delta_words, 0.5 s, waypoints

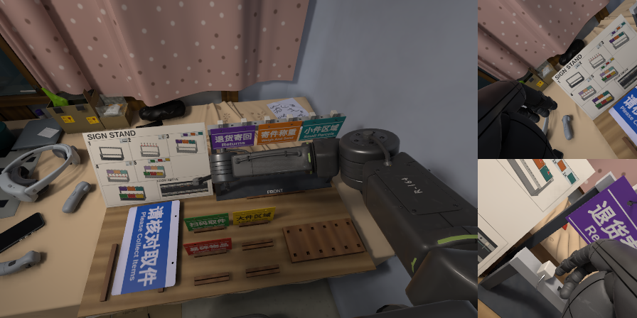R -39 583 411, 11 99 2, -14 0 99, 54, tips 13 -1 105, 16 80 106, 4 53 97, -8 34 55, -18 33 50. L -410 239 80, 0 100 0, 14 0 -99, 81, tips 13 10 103, 18 -89 104, 3 -90 105, -11 -90 102, -24 -88 86. Base. Head -8 50. Camera 820, 0 77 64, 100 0 0

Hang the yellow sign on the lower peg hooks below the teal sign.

R right 0 open 26t500491498i503508499m501537508r500500500l500500500 L right 0 tipaway 0
